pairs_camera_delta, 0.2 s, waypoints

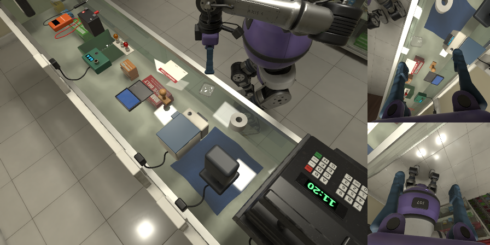R 46 -616 995, 7 48 88, 3 -88 48, 100. L 86 -215 745, 8 50 86, -6 86 -50, 100. Camera 829, -7 -48 -88

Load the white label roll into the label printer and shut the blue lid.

R: position x=+0 y=+0 z=+0 | L: position x=-15 y=+24 z=+15 rotation rx=-9.1 ry=+6.1 rz=+4.8
